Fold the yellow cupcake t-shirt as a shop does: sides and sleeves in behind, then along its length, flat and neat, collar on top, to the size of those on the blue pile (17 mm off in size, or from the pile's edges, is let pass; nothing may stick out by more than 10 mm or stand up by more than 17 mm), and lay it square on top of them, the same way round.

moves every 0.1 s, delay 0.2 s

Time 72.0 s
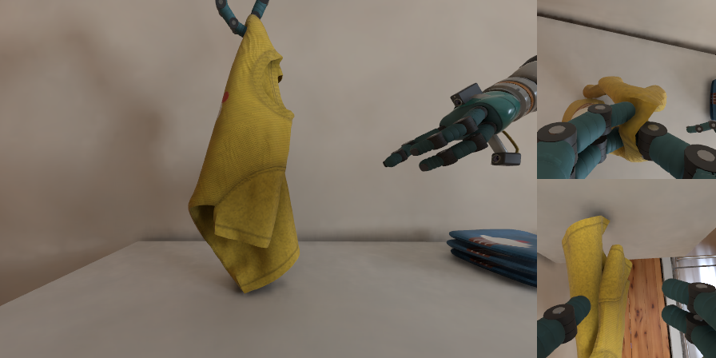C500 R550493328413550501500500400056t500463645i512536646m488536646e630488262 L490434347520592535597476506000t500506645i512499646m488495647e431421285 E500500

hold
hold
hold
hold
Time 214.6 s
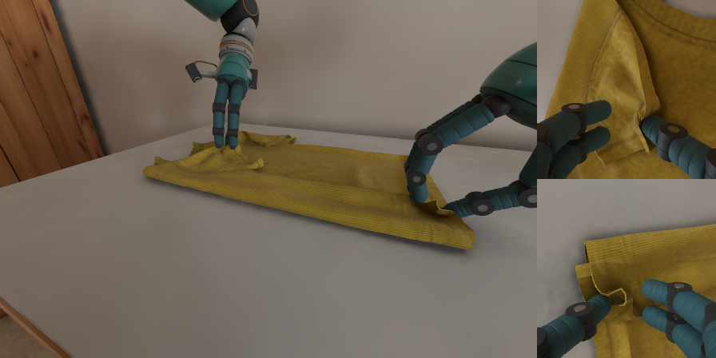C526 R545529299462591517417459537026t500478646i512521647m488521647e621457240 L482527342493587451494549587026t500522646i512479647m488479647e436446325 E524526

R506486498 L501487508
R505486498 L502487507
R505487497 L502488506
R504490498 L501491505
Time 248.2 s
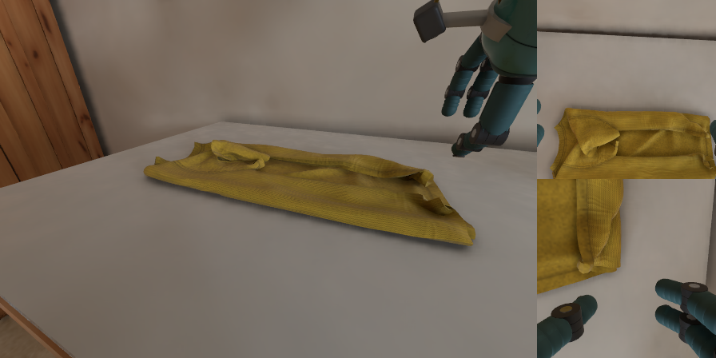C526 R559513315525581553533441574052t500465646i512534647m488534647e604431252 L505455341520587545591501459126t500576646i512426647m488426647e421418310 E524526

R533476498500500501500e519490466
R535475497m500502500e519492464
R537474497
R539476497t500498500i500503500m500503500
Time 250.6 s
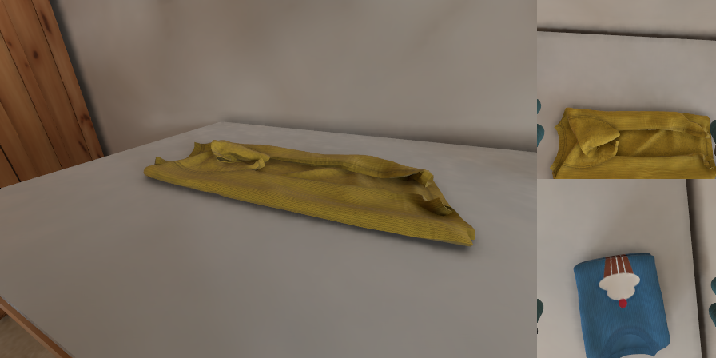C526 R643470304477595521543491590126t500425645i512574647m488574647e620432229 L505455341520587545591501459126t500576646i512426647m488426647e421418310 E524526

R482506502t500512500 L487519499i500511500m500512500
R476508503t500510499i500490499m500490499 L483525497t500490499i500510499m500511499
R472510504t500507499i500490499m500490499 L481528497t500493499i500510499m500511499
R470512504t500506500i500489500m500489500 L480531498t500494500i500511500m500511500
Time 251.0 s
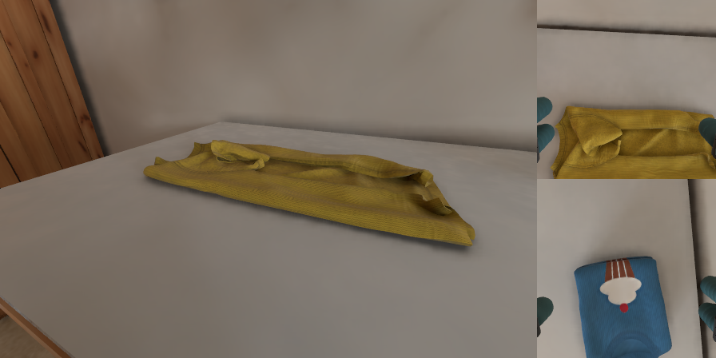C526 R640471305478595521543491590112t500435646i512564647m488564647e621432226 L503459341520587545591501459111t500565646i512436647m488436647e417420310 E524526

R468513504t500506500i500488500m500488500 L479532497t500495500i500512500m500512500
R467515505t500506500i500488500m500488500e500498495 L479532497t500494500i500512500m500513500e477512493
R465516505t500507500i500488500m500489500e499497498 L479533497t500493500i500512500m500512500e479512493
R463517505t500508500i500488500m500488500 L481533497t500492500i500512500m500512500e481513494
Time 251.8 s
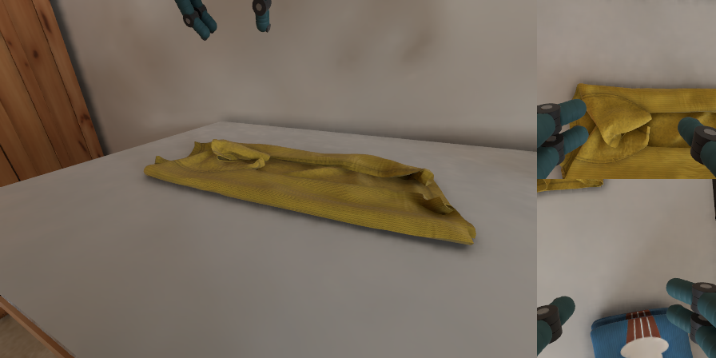C526 R611484309478595521543490590069t500452645i512537647m488538647e623431221 L486487338520587545591501459068t500548646i512463647m488464646e400431306 E524526

R461522505t500512500i500495500m500493500e495499513 L492527497493488494500t500489500i500511500m500505500
R461522505501500499500t500512500i500495500m500495500e493496514 L493526497492486494500t500488500i500505500m500505500
R462523504502501496500t500512500i500497500m500496500 L493524497492485494500t500488500i500504500m500503500
R463524504503501492500t500505500i500499500m500499500 L494522497493486494500t500488500m500503500
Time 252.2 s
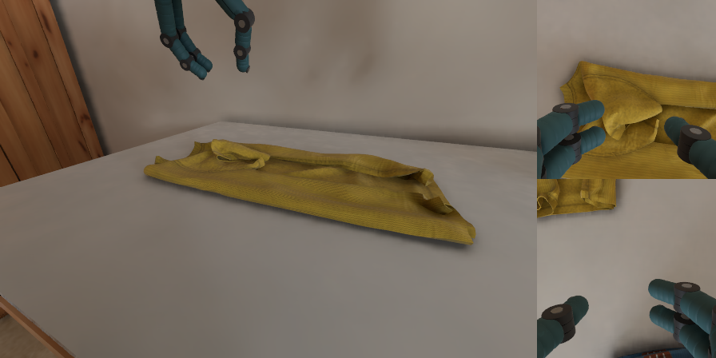C526 R593493311478595520543491590045t500463646i512524647m488525647e621431226 L481499337520589542595493471044t500537646i512476647m488477647e396436305 E524526

R464524504503501490500t500507498i500492498m500492498 L494521498493487494500t500493498i500507498m500507498
R465523503504501489500t500503500i500499500m500499500 L495519499493487494500t500497500i500501500m500501500
R467523503504501489500t500506499i500496499m500495499e478490527 L496517499493487494500t500494498i500504499m500503499
R470523503504501490500t500514496i500491497m500491497e475491529 L497515499494488495500t500487496i500508498m500507498
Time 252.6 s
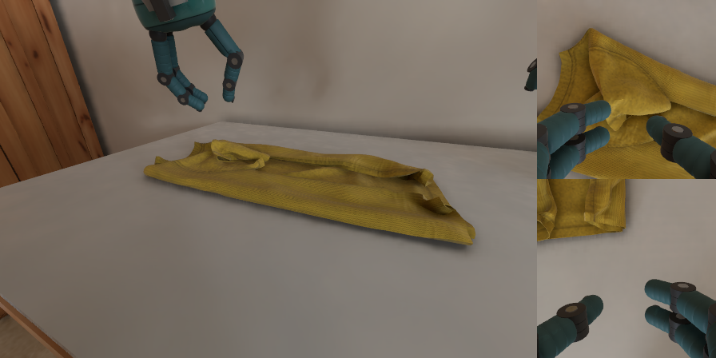C526 R577504313488596524543483589031t500474645i512521646m488521646e617429234 L478509335519591536598482493026t500523645i512481646m488480646e395439306 E524526

R472522503503502490500t500501500i500500501m500501500 L498513499494489495500t500499500i500499500m500500501
R474521502503502491500i500504501m500504501 L499511499494490496500t500503502i500496501m500497501
R476520502503501492500t500494503m500507502 L498509499495491496500
R480517502503501493500 L499507500496492496500
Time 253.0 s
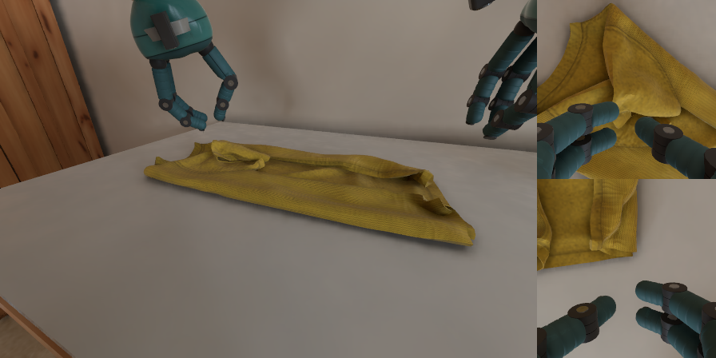C526 R564514314504595529541471587014t500484643i512515645m488514645e606426246 L477516335521593531596474513012t500515643i512486645m488485645e394441306 E524526

R483515501502501494500 L500506500496493497500
R490509501 L500503500498496498500
R497503501 Li500499500
R500500500500500500500 L500499500500500500500
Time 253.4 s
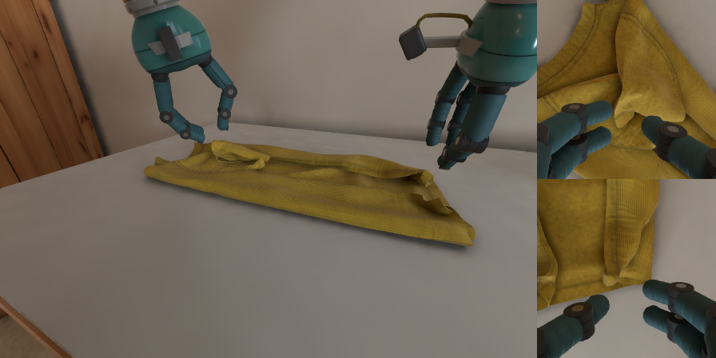C526 R554522315515593533538463585026t500478646i512521646m488521646e595427257 L477520334522594526591471528023t500521646i512481646m488481646e394442306 E524526

L500500500
hold
R499503500 L501503501
R499506501 L502506501
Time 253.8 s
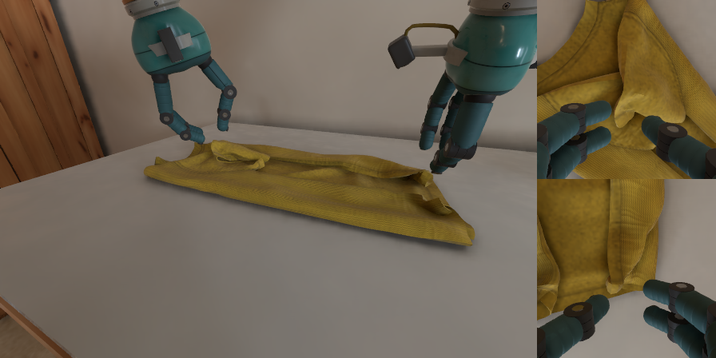C526 R554522315516593533538463585026t500478646i512521646m488521646e595427258 L476520335522594526591470529023t500521646i512480646m488480646e394442306 E524526

R499509502e495503505 L502509502
R499510502 L502511503
R498510502 L502511503
R498510502 L502510503e505499504
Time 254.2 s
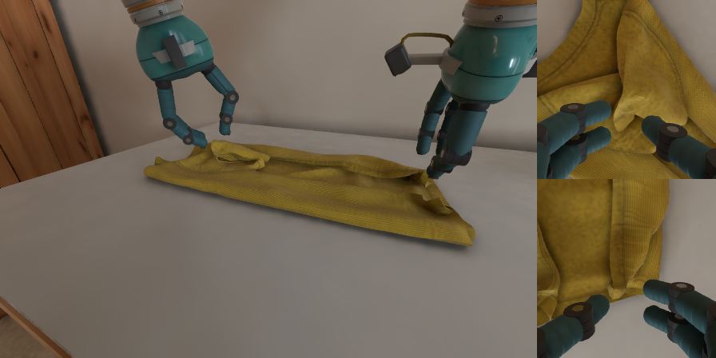C526 R554525316516593533538463585026t500478646i512521646m488521646e594428259 L477522335522594526591470528023t500521646i512480646m488480646e395443307 E524526

R499509502 L502509502
R499508501 L501507502
L500504501
hold
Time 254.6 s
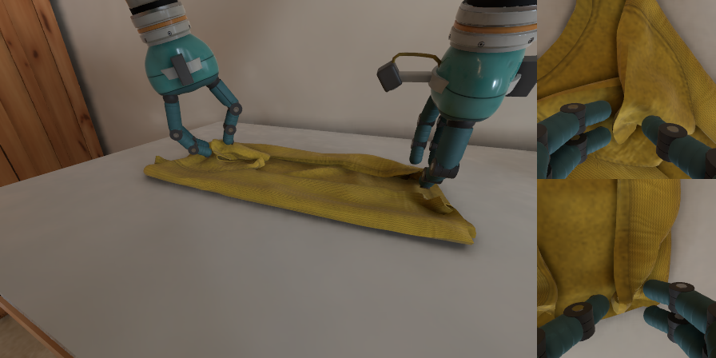C526 R553529317516593533538463585026t500478646i512521646m488521646e593431261 L478526336522594526591470528023t500521646i512480646m488480646e397443309 E524526

hold
Rt500505500i500496500m500496500 Lt500495500i500504500m500504500
Rt500506500m500495500
Rt500506500i500496500 Lt500495500i500505500m500504500
Rt500506500i500495500m500495500 Lt500495500i500505500m500504500
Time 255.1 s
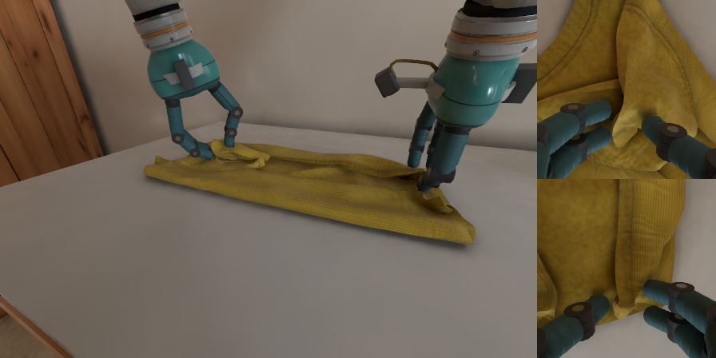C526 R553530317516593533538463585025t500479646i512521646m488520646e593431262 L478527337522594526591470528022t500520646i512480646m488481646e397443309 E524526

Rt500506500m500495500 Lt500495500i500505500m500504500
Rt500506500i500495500m500495500 Lt500495500i500505500m500504500
Rt500506500i500495500m500495500 Lt500495500i500505500m500505500
Rt500506500i500495500m500495500 Lt500495500i500505500m500505500
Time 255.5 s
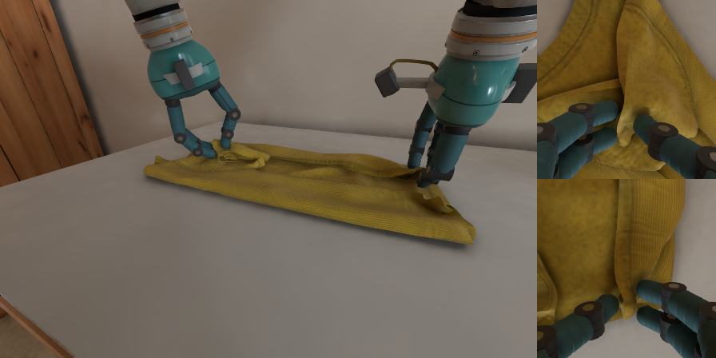C526 R553530317516593533538463585011t500486646i512515646m488514647e593431262 L478527337522594526591470528010t500513646i512486647m488486646e397443309 E524526

Rt500506500i500495500m500495500 Lt500495500i500505500m500505500
Rt500506500i500495500m500495500 Lt500495500i500505500m500505500
Rt500506499i500495500m500495500 Lt500495500i500505500m500505500
Rt500505499i500494500m500494500 Lt500494500i500506500m500505500
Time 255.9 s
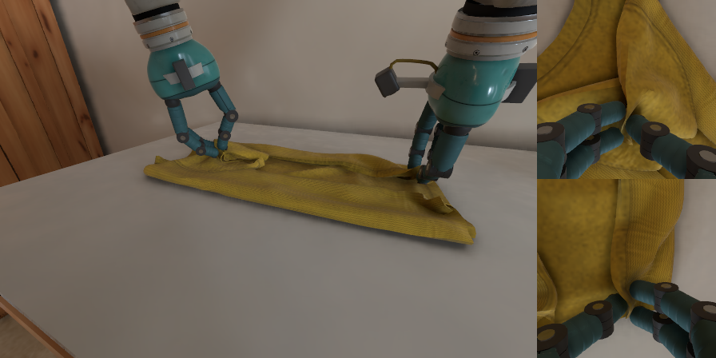C526 R553530317516593533538463585000t500493646i512510647m488509647e593431262 L478527337522594526591470528000t500507646i512492647m488491647e397443309 E524526

Rt500503499i500494500m500492499 Lt500497499i500507499m500506499
Ri500493499m500491498 Lt500496498i500504498m500503499
Rt500507497i500496498m500494497 Lt500491496i500507497m500506497
Rt500511496i500494497m500492497 Lt500490496i500507497m500506497
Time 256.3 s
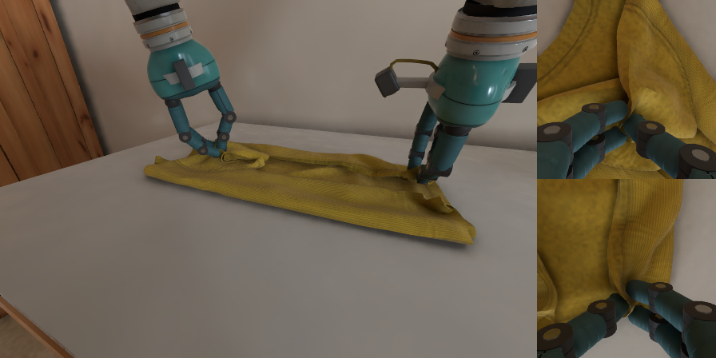C526 R553530317516593533538463585000t500493648i512507648m488507649e593431262 L478527337522594526591470528000t500507648i512494648m488494648e397443309 E524526

hold
Rm500492497
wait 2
R500499498 L499499498
R499497495 L498497496
R499497495501500499500 L498496495
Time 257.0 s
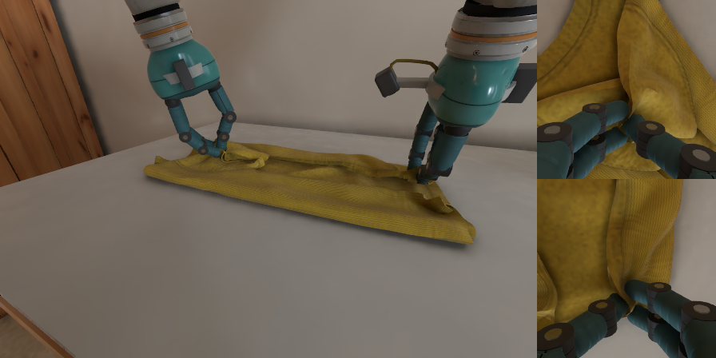C526 R553530317516593533538463585000t500494648i512507648m488508649e593431262 L478527336522594526591470528000t500506647i512493648m488494647e397443309 E524526

R499499496502500499500 L497497494
R499500496503500499500 L497499494501500499500
R500500496504500499500 L498500494502500499500
R500500497504500498500 L498500495503500499500
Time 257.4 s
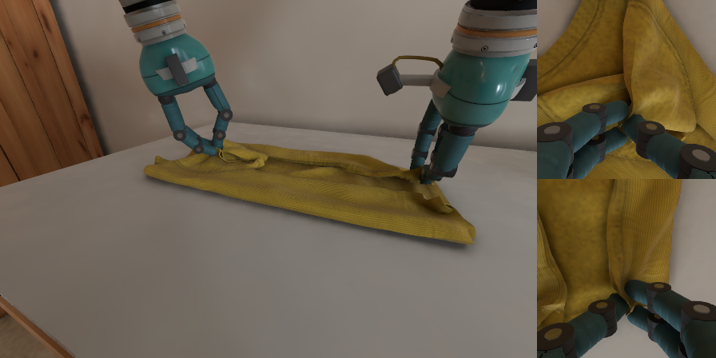C526 R552529315517592535538461584000t500494648i512507648m488508649e593430261 L477526334523594527591470528000t500506647i512493648m488494647e396443308 E524526

R500501498504500498500 L498500495503500498500
R499501498503500499500 L498501496502500498500
R499501498503500499500 L499501496502501499500
R500501499503500499500 L499502497502501499500
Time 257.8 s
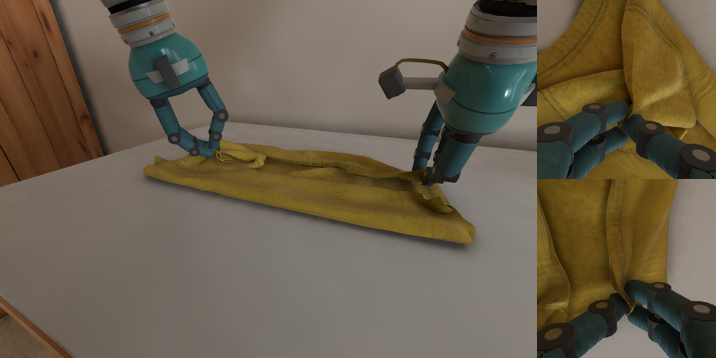C526 R552529313519589541537455582000t500494648i512507648m488508649e593430261 L476526332525592530590467527000t500506647i512493648m488494647e393444306 E524526

R500502499502500499500 L499502498502500499500
R500501500501500499500
hold
hold
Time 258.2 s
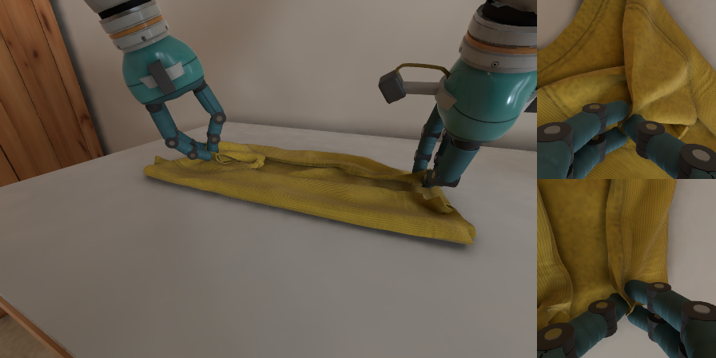C526 R552529313520588544536452580000t500494648i512507648m488508649e593431261 L476527331526591533590465526000t500506647i512493648m488494647e392444305 E524526

L500501499
L499502497
L498502496
L498501496
hold
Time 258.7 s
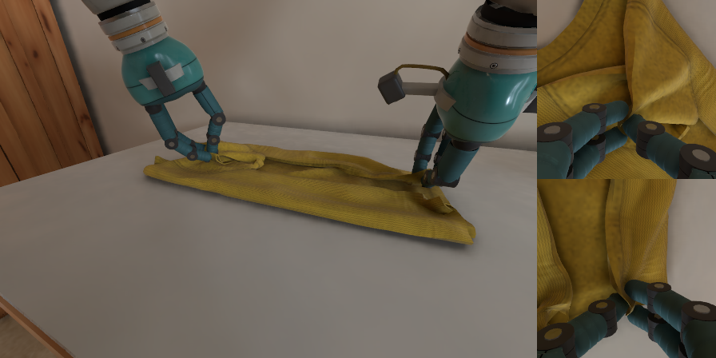C526 R552529313520588544536452580000t500494648i512507648m488508649e592431262 L475527330526591533590465526000t500506647i512493648m488494647e392444305 E524526

hold
hold
L499501500i500507497
R500499500t500503497i500498498m500497497 Lt500497498i500502498m500501499
R501499501t500493498i500506499m500505498e497497500 L499500499t500507498i500494498m500493499
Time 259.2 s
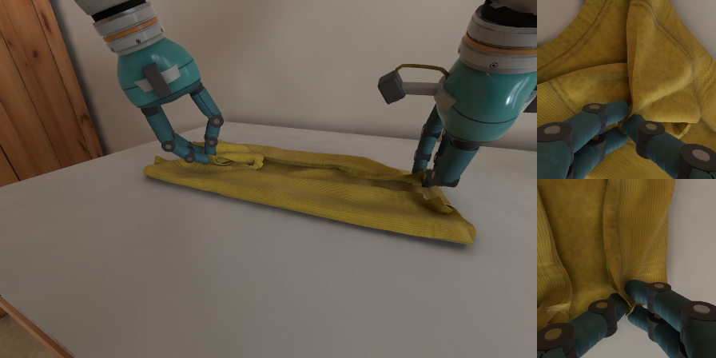C526 R552529313520588544536452580000t500494648i512507648m488508649e592431262 L475527329526591533590465526000t500506647i512493648m488494647e391444305 E524526

R501498502t500488498i500511499m500510498 L498500499t500513498i500489498m500489499
Rt500487499i500512499m500511499 L498500500t500514499i500488499m500488499
R501499501i500508500m500508500 L498500500t500509500i500492500m500493500
R501499502t500497500i500503500m500503500 L498500500t500503500
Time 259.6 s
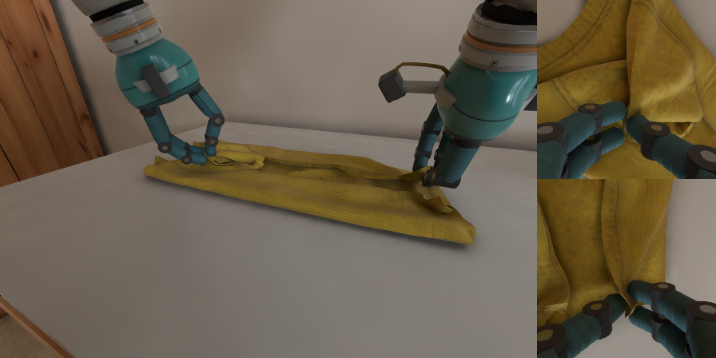C526 R552529314520588544536452580005t500489646i512511647m488511647e592430261 L474527329526591533590465526005t500511645i512490646m488489646e391445304 E524526

R501498502 L498500499
hold
R500499501 L499500500
hold
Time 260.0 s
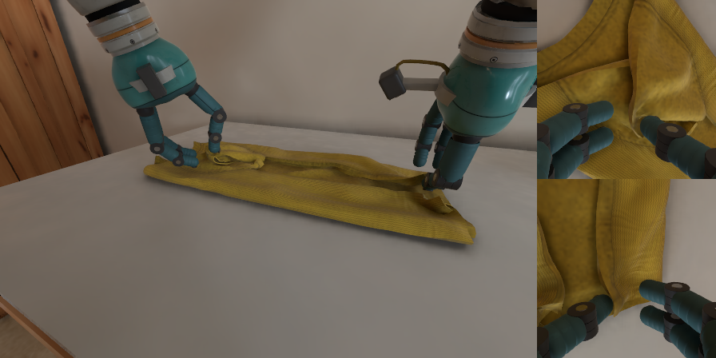C526 R553528314520588544536452580020t500481646i512518647m488518647e592429261 L474527329526591533590465526020t500519645i512482646m488482646e390445303 E524526

hold
hold
hold
Le498504500
hold
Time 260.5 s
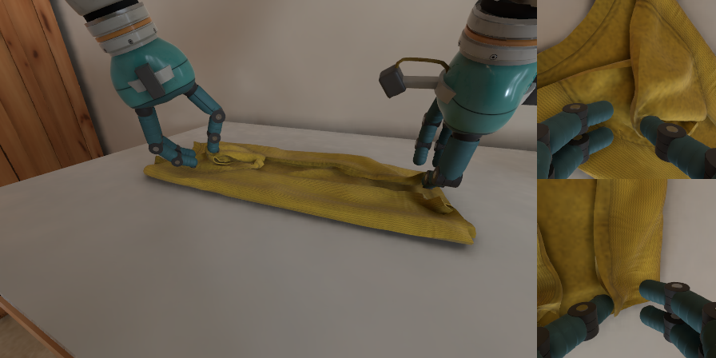C526 R553528315520588544536452580020t500481646i512518647m488518647e592429261 L473527329526591533590465526020t500519645i512482646m488482646e390445303 E524526

Le495508499
hold
L500501499e497509500
Le497510500
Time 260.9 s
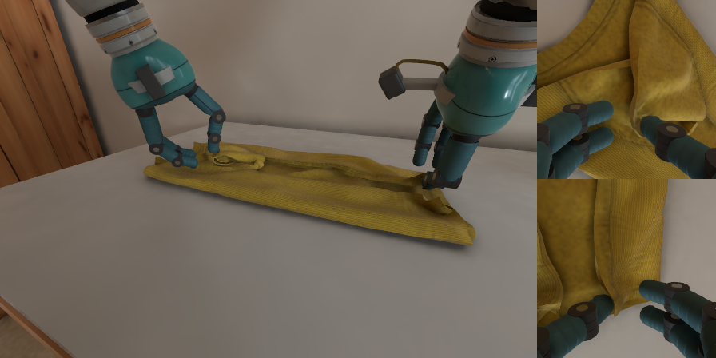C526 R553528315520588544536452580020t500481646i512518647m488518647e592429261 L473528329526591533590465526020t500519645i512482646m488482646e389447303 E524526

Le495511499
hold
Le496508499
Le496510499
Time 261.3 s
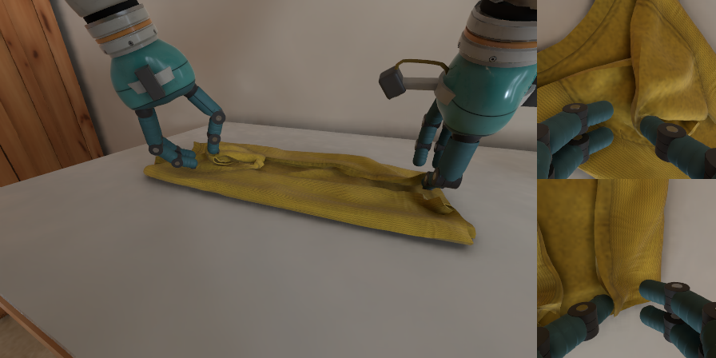C526 R553528315520588544536452580020t500481646i512518647m488518647e592429261 L473528329526591533590465526020t500519645i512482646m488482646e388451303 E524526

Le496510499
Le498510500
Le496511499
L500500501500500499500e496512498
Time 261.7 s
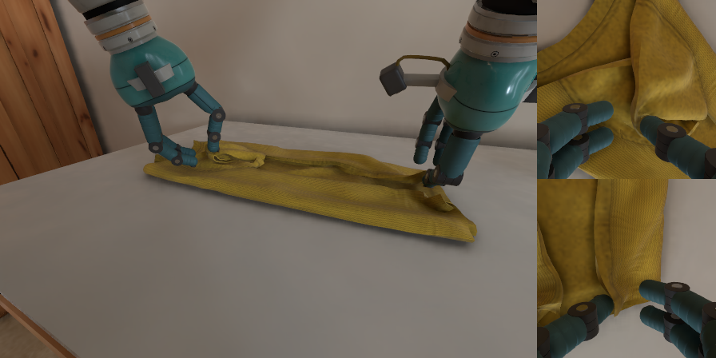C526 R553528315520588544536452580020t500481646i512518647m488518647e592429261 L473527329526591533590465525020t500519645i512482646m488482646e387454303 E524526

Le496515499
Rt500497500i500502500m500502500 L500498501t500503500i500497500m500497500e496513497
R499499497t500496500i500504500m500504500 L499498498t500504500i500496500m500496500e497510498
R498492496 L498492497e498499497
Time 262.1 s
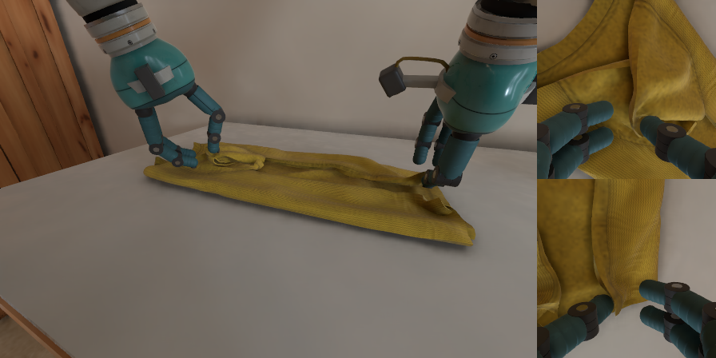C526 R553528315520587544536452580020t500481646i512518647m488518647e592429261 L473528329527591533590464525021t500519645i512482646m488482646e385460302 E524526

R498489495 L497489496e497490495
R497488494 L496487495e497487494
R497487494 L496486495
R497487493 L496487494e497497494
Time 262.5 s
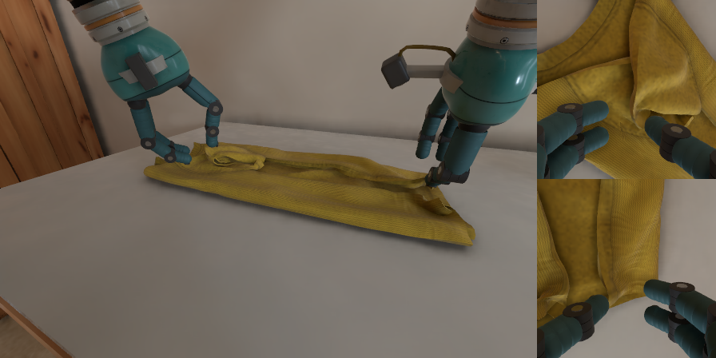C526 R552525313520587544536451580027t500477646i512522647m488522647e592427260 L472524327527591533590464525028t500523645i512478646m488478646e384461300 E524526

R497487494 L498487495e495514496
R497491495 L497491496e496528498
R498495497 L497494499e497521498
Le499508499
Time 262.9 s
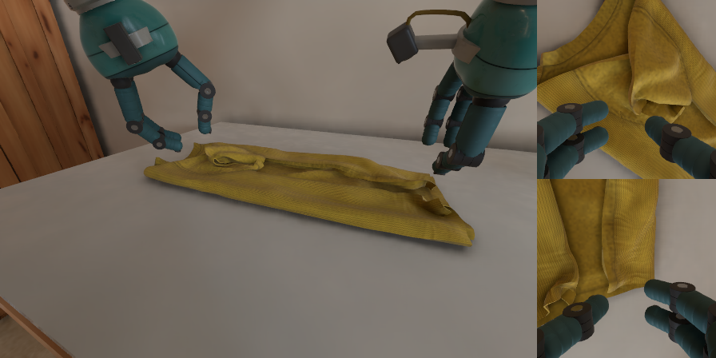C526 R551520310520587544536452580028t500477646i512522647m488522647e592423257 L471519325527591533590464525028t500523645i512478646m488478646e382460298 E524526

hold
L500501500
hold
Rt500503500i500497500m500497500 Lt500498500i500502500m500502500
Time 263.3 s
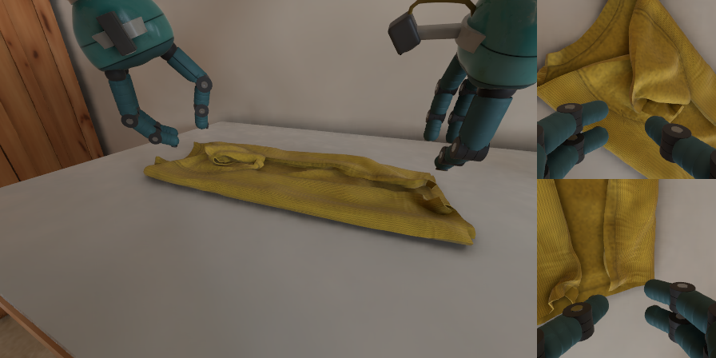C526 R550518309520588544536452580028t500477646i512522647m488522647e592422257 L470517325527591533590464525028t500523645i512478646m488478646e381465297 E524526

R500500498499500501500t500505500i500495500m500495500 L500499500500502500500t500496500i500504500m500505500
R499499495497500501500t500505500i500495500m500495500 L501499500500505500500t500496500i500504500
R498499493496500502500t500505500i500495500m500495500 L502499500499507499500t500496500i500504500m500505500
R497499493496500502500t500505500i500495500m500495500 L502498500499508499500t500496500i500504500m500505500
R497500492495500502500t500505500i500495500m500495500 L501498501499508499500t500496500i500504500m500505500
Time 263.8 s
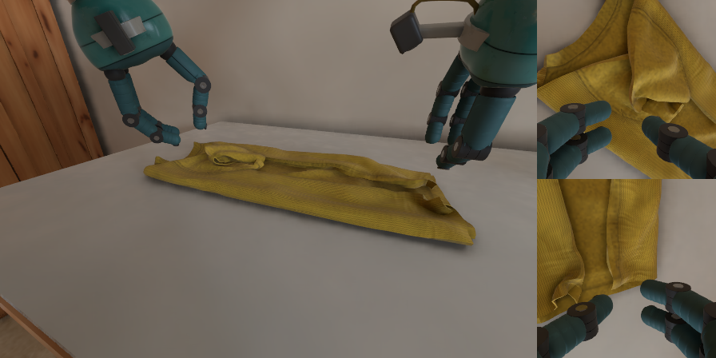C526 R550518308519589542536454581020t500481646i512518647m488518647e592422256 L471517325528591532591464522022t500520645i512481646m488482646e380464297 E524526

R497500491494500503500t500505500i500495500m500495500 L502499502499509499500t500496500i500504500m500505500
R497500491494500503500t500505500i500495500m500495500 L503499502499510499500t500496500i500504500m500505500
R497501491494500503500t500505500i500495500m500495500 L503499502499511499500t500496500i500504500m500505500
R497501490494500503500t500505500i500495500m500495500 L503499502499511499500t500496500i500504500m500505500
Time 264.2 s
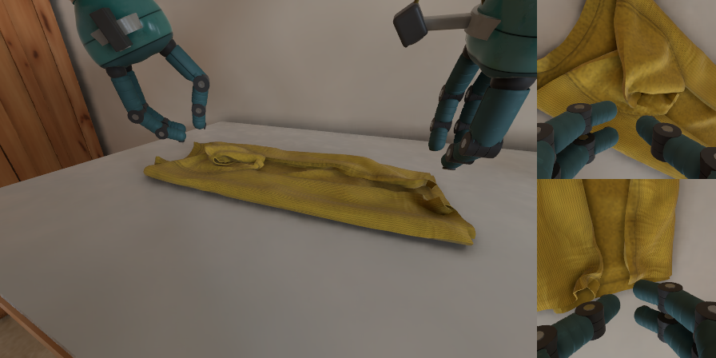C526 R549518305516592535538461584009t500487646i512513647m488513647e594422255 L471517325533591526592463511013t500516645i512485646m488487647e379462295 E524526

R497500490493500503500t500505500i500495500m500494500 L504499502499512499500t500496500i500504500m500505500
R497500490493500503500t500502499i500498499m500498499e501499498 L504499503499512499500t500496500i500505500m500505500
R497501490493500503500t500505498i500496498m500496498 L504500504499512499500t500496500i500505500
R497501490493500503500i500496498m500496498 L505500504498513499500t500496500i500505500m500502500
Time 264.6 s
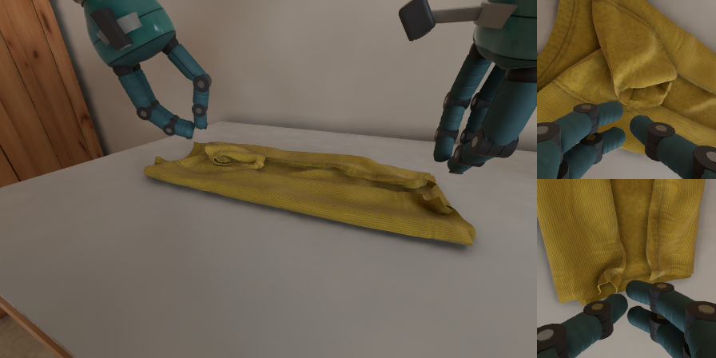C526 R547519300512596527539471587000t500493646i512507647m488507647e596422254 L473516326538590519592462496003t500511645i512489646m488493647e379463295 E524526

R497501491493500504500i500497499m500497499 L506500504498513499500t500499499i500501499m500502499
R497503490492500504500t500502500i500498500m500498500 L506500504499513499500t500496499i500503499m500504499
R496506490492500503500 L505500504499513498500
R496509490493500503500t500502499 L505500504498512498500t500496499m500503499
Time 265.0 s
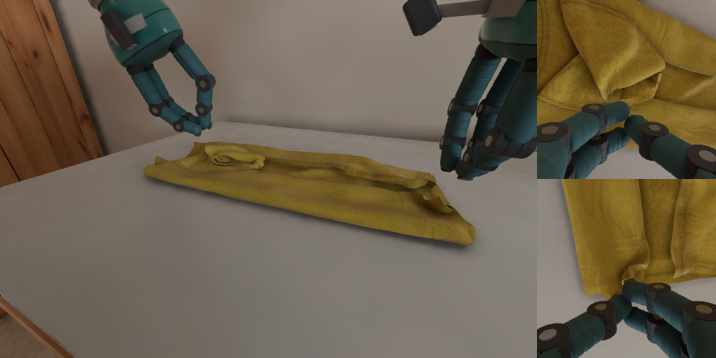C526 R546519296507598516541482590000t500495645i512505646m488505646e597423253 L475516327542590509589460479000t500507645i512494646m488496647e381468297 E524526

R497513491493500503500 L505501505497511497500t500498499i500501500m500502499
R499514495494500503500 L507501506495508496500
R500513499495500503500m500498499 L508502507492505494500t500498499
R503511506497500502500 L508504508491504493500
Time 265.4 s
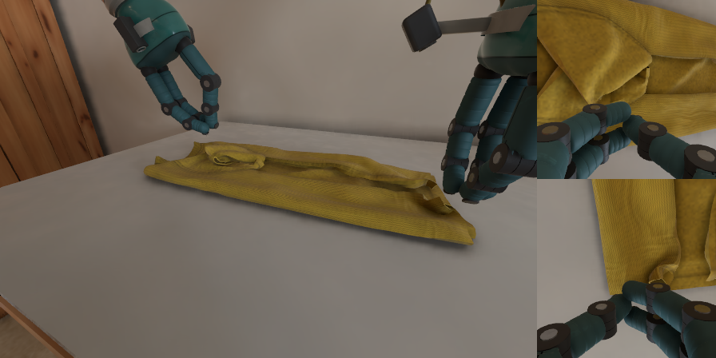C526 R544523291503600505541494591000t500495645i512505646m488505646e598426255 L478516329546589498583456464000t500506645i512495646m488497647e383473300 E524526

R506510512t500503499e498506505 L507506508491503494500
R507507515 L507506507492503494500
R506505515 L505507506493503494500
R506504513i500497499m500498499 L503509504494502496500
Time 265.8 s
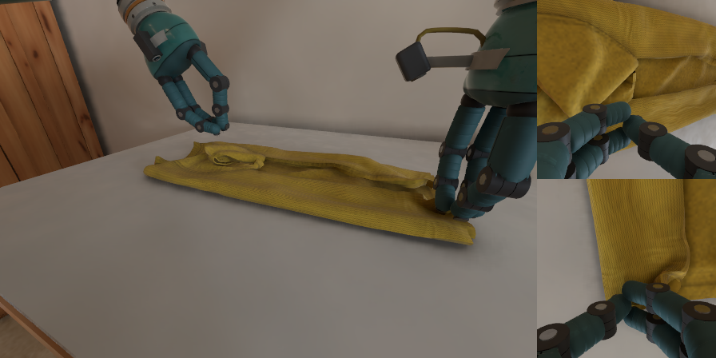C526 R545528293500600500541500591000t500495645i512505646m488505646e599431257 L481517332553583484576445465000t500506645i512495646m488497647e387481303 E524526

R506502512t500503499m500497499 L502510502495502497500
R505501512 L501513500
R504501510 L500517500
R503501506 L499513500
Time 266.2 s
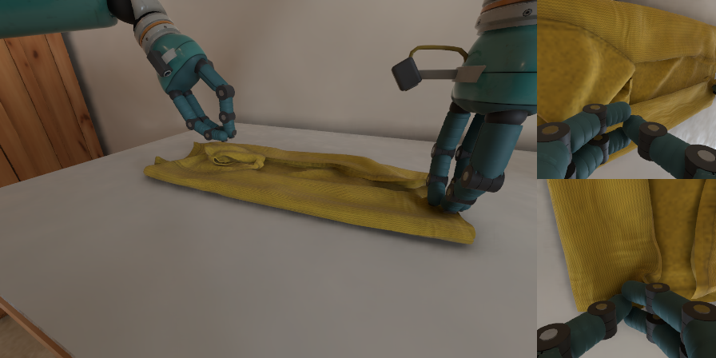C526 R548530299500600500541500591000t500495645i512504646m488505646e599433258 L483521334558577474570436468000t500506645i512495646m488497647e390487304 E524526

Rt500504498
L500501500t500497499i500502499m500504499
hold
hold
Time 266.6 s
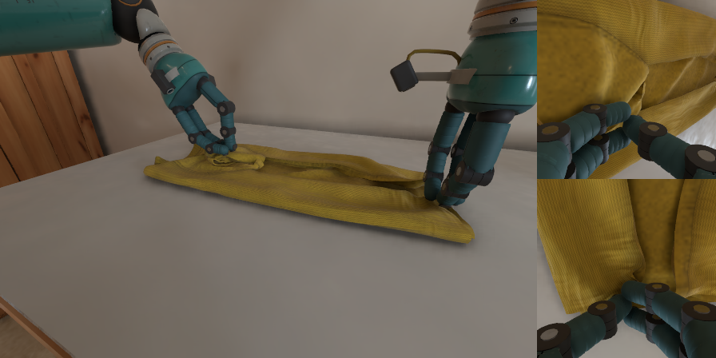C526 R549530302500600500541500591000t500495645i512504646m488504646e599435259 L483526334558577474570436468000t500506645i512495646m488497647e391490303 E524526

L500501500m500504498
R500502500 L500502500
L500502500
R500503500 L500502500
R500503500 L500503500
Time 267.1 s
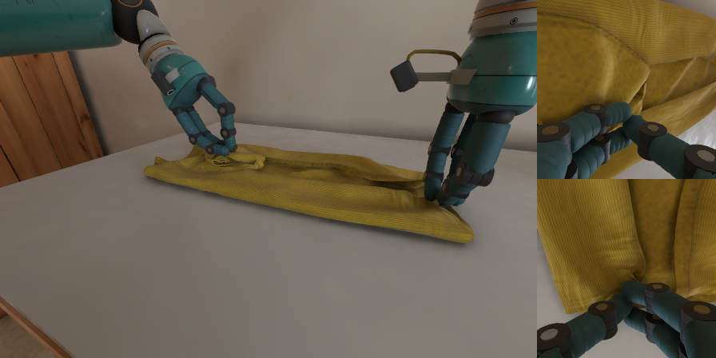C526 R549530302500600500541500591000t500496645i512504646m488504646e599435259 L483527334558577474570436468000t500506645i512496646m488498647e391490303 E524526

R500503500 L500503500
R500503500 L500503500
R500503500 L500503500
R500503500 L500503500
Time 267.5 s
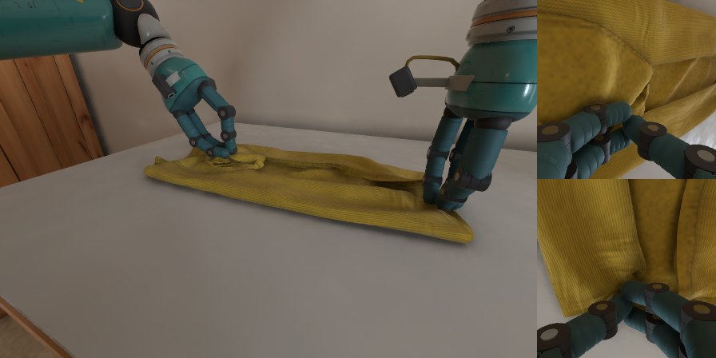C526 R549532302500600500541500591000t500496645i512504646m488504646e599435259 L483528334558577474570436468000t500506645i512496646m488498646e391491303 E524526

R500503500 L500503500
L500503500
R500502500 L500503500
L500503500
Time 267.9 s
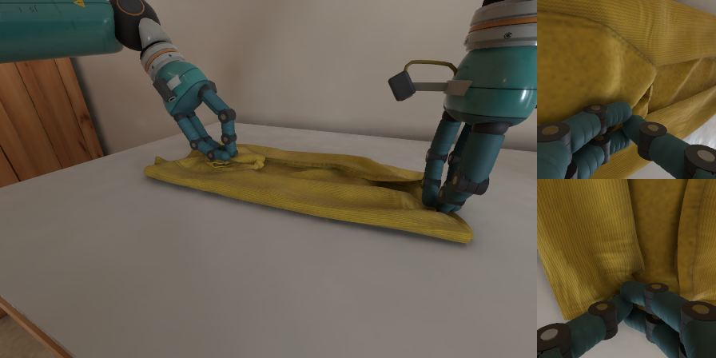C526 R549532302500600500541500591000t500496645i512503646m488504646e599436259 L483529334558577474570436468000t500506645i512496646m488498646e391491303 E524526

L500503500
hold
hold
hold
